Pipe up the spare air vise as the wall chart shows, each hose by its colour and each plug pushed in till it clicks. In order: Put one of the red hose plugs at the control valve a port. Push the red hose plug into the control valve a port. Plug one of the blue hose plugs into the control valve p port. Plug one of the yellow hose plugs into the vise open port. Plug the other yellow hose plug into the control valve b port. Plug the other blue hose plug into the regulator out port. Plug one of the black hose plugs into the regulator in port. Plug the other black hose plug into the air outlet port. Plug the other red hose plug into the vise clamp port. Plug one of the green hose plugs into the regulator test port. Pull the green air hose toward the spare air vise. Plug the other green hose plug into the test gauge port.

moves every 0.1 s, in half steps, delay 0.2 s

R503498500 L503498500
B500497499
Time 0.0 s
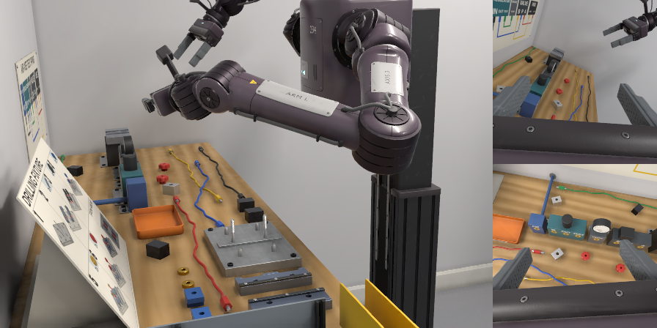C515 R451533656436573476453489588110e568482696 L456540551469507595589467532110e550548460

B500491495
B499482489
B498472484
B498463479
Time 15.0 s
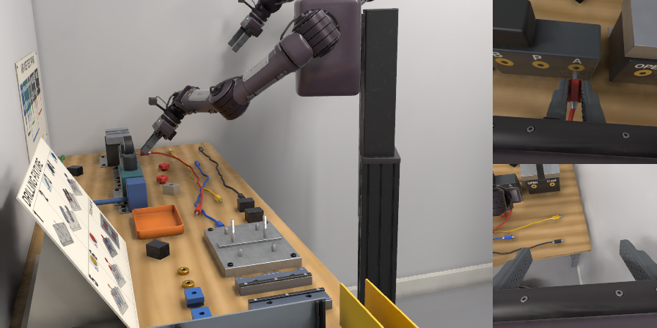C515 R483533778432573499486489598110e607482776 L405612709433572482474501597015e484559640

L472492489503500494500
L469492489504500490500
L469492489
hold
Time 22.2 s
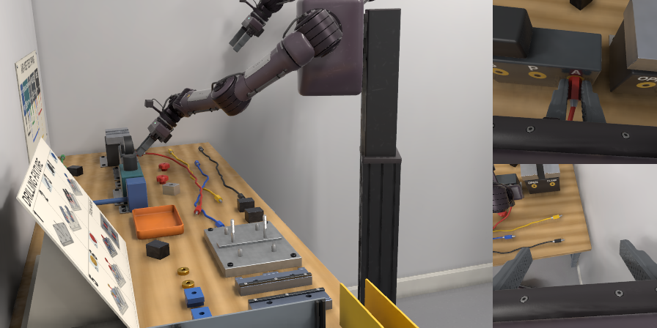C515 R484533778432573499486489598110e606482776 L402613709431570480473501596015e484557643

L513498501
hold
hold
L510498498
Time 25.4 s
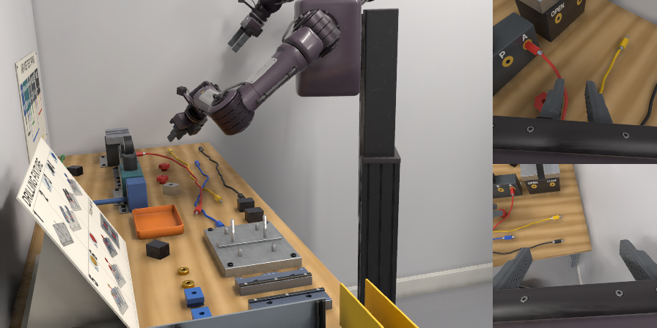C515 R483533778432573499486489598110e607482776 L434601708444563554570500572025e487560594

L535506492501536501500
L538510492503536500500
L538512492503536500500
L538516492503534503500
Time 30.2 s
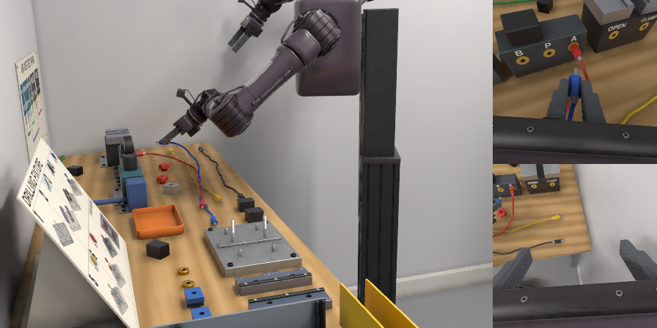C515 R483533778432573499486489598110e607482776 L425602704421560513516500599015e486564607

L470520485500462500500
L472526486501462501500
L476534488500470500500
L480534489500482500500
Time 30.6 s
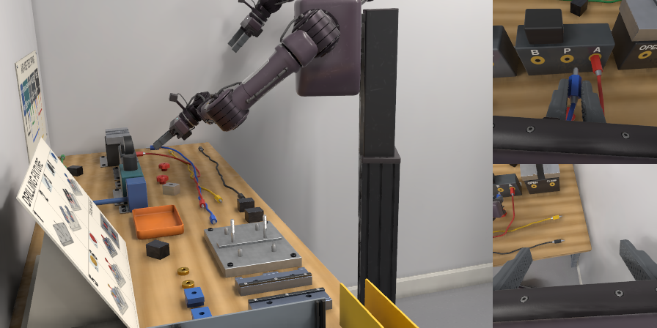C515 R483533778432573499486489598110e607482776 L417606701421560490487500599015e483563618

L489522492500492500500
hold
hold
hold
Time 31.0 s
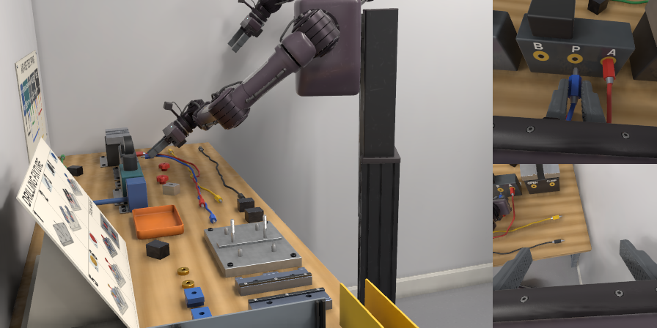C515 R483533778432573499486489598110e607482776 L413613700423560480475500597015e484563626

L493498496501498499500
L483498492
L479498490501498499500
L477498489
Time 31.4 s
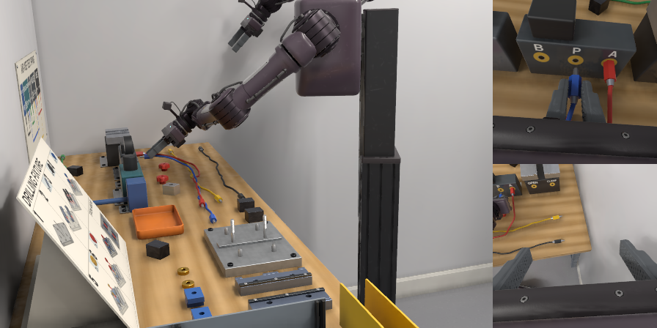C515 R483533778432573499486489598110e607482776 L412612699423561479474500597015e484563627

L476498490
L474498492500500500500
L469498489
L466498489
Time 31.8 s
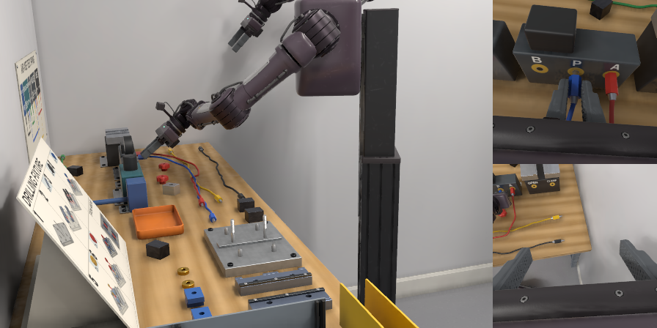C515 R483533778432573499486489598110e607482776 L407612698424561479474500596015e485563627

L467498488501500501500
L480498492
L496498496
L513498501500500506500
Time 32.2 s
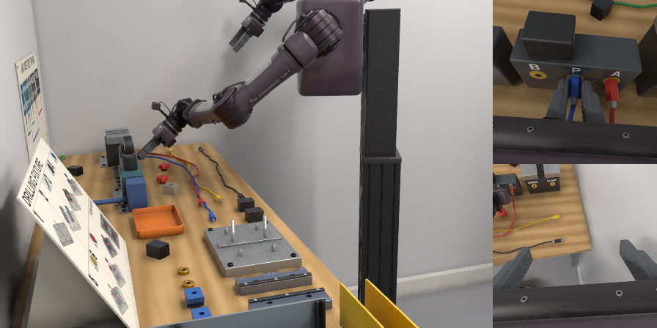C515 R484533778432573499486489598110e607482777 L406612697425563479474501596015e485564628

L516498501
hold
hold
hold
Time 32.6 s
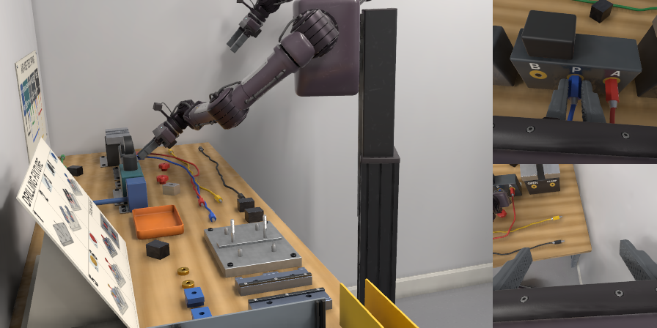C515 R482533778432573498486489598110e606482776 L406613697424561479474500596015e484563627

L514498500501500499513
hold
hold
hold
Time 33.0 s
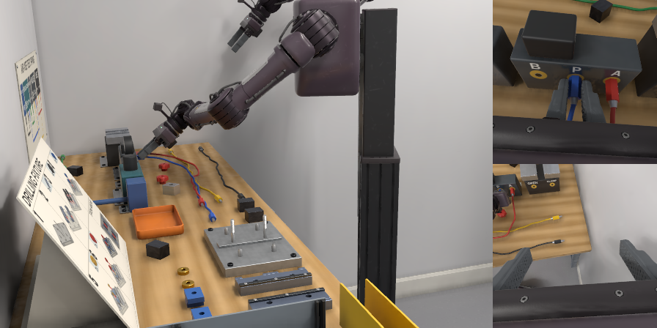C515 R482533778432573499486489598110e607482776 L406613697423561480474499597015e484563627

hold
hold
L501496499
L503482500
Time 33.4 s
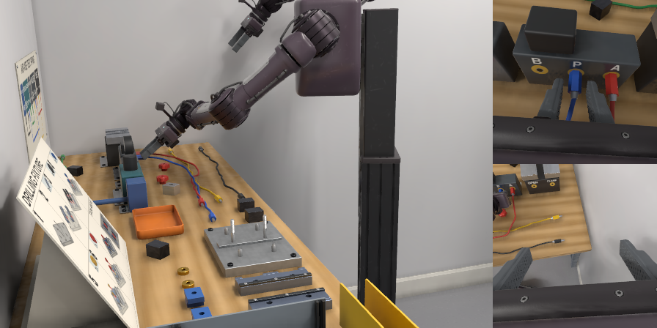C515 R483533778432573499486489598110e607482776 L408612698424561480474500597028e484563627

L511464500499500501506
L520452483
L525448460
L523448433500504500500
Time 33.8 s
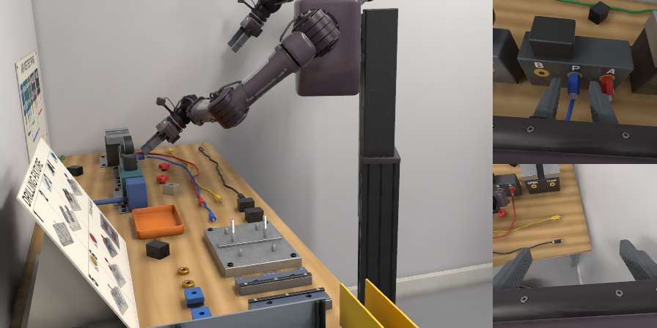C515 R482533778432573499486489598110e607482776 L409607698423561479474500597034e484563626

L519454415500508500500
L516462404501508501500
L513466401500510503500
L511468399499510501500
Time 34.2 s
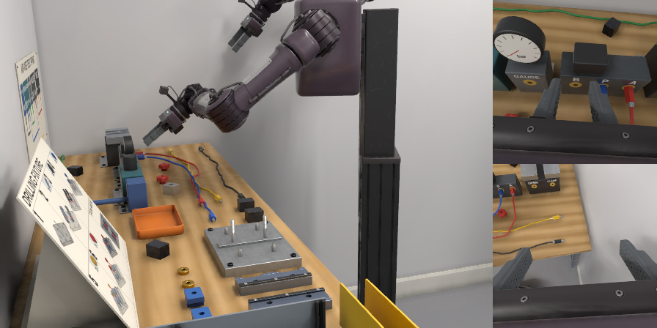C515 R483533778432573498486489598110e607482776 L414597683423561483478500598034e483562609

L511470399499512501500
L511472399499512501500
L510474401499512501500e589528428
L509476405501512501500e601540448
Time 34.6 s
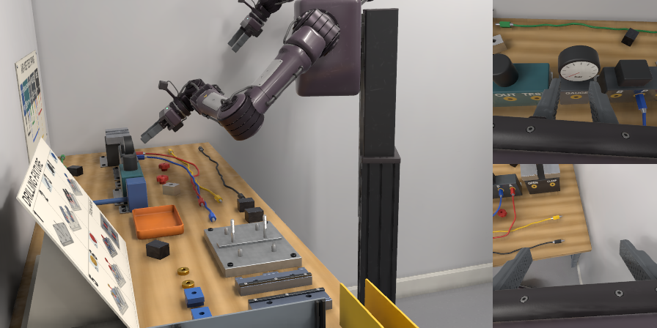C515 R483533778432573498486489598110e607482776 L416590661421560489487500599034e492562586

L507478409500510503500e607542465
L506478411500510503500e603538483
L506480411500510503500e595532494
L506478408499510501500e582528504
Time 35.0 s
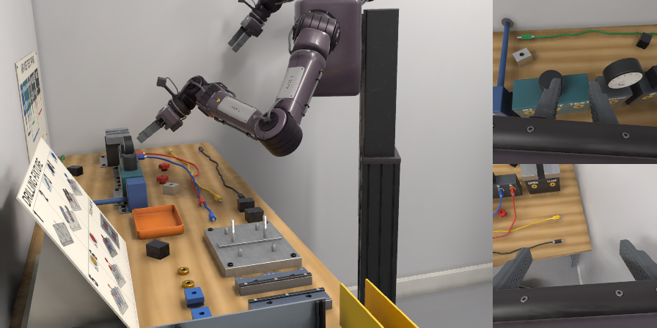C515 R483533778432573499486489598110e607482776 L418585642419559497496500600034e514570574

L506478402499512501500e570528520
L506480397499512501500e554524522
L507482392500510500500
L508480394500508500500
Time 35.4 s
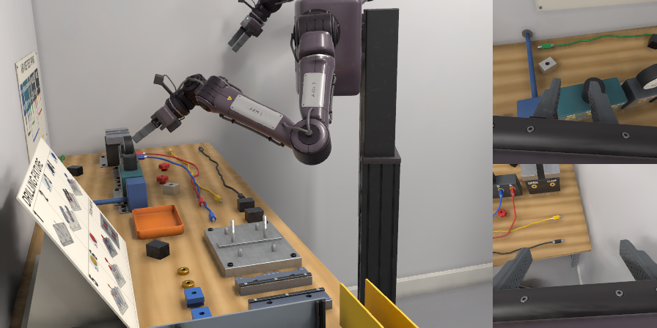C515 R483533778432573499486489598110e607482776 L419581621419558504505500600034e534576575

L507480395500508500500
L507482401500508500500
L506484408e510484479
L505486429500502500500
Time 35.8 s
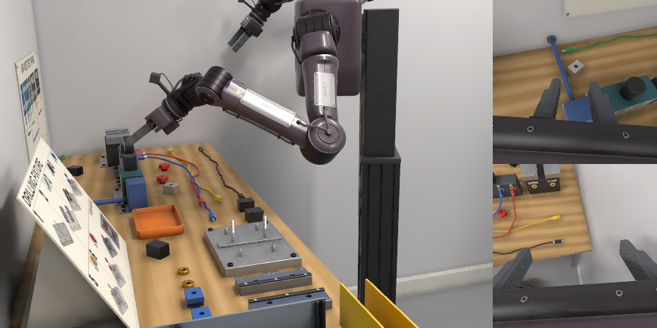C515 R483533778432573499486489598110e607482776 L421577598419558510512500599034e540576574

L502492466
hold
hold
hold
